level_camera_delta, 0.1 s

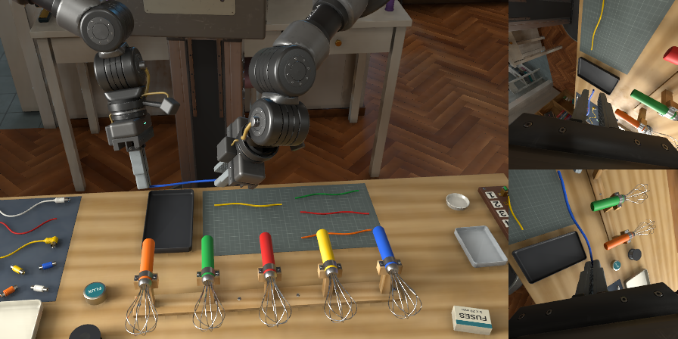R -205 660 796, 16 89 -42, -6 -42 -91, 3. L -58 640 791, -46 80 38, 5 45 -89, 18. Camera 1572, 0 62 78, 100 0 0

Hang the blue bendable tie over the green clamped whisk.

R500500500500500500497 L493513506500499502500
